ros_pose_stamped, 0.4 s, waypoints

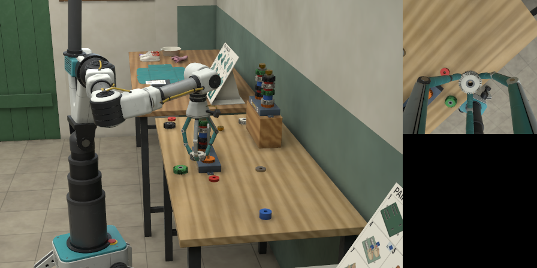R 304 -497 146, 0 0 -100, -100 5 0, 50, tips 0 -30 199, 28 16 199, -28 16 199. Base. Camera -484 -2219 917, 40 85 -34, 91 -42 0
pose: {position: {x: 0.3044, y: -0.4971, z: 0.1459}, orientation: {x: -0.691, y: 0.723, z: -0.001, w: 0.000}}
gripper: {position: 0.0502}
thumb: {thumb_x: 0.0000, thumb_y: -0.0304, thumb_z: 0.1986}
index: {index_x: 0.0275, index_y: 0.0164, index_z: 0.1993}
middle: {middle_x: -0.0277, middle_y: 0.0162, middle_z: 0.1991}
base: {forward: 0.0000, left: 0.0000, turn_left: 0.000}

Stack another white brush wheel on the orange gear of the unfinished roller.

pose: {position: {x: 0.3935, y: -0.3722, z: 0.2182}, orientation: {x: -0.691, y: 0.723, z: 0.001, w: 0.000}}
gripper: {position: 0.0356}
thumb: {thumb_x: 0.0000, thumb_y: -0.0129, thumb_z: 0.1943}
index: {index_x: 0.0031, index_y: 0.0013, index_z: 0.1914}
middle: {middle_x: -0.0032, middle_y: 0.0012, middle_z: 0.1912}
base: {forward: 0.0001, left: 0.0001, turn_left: 0.000}
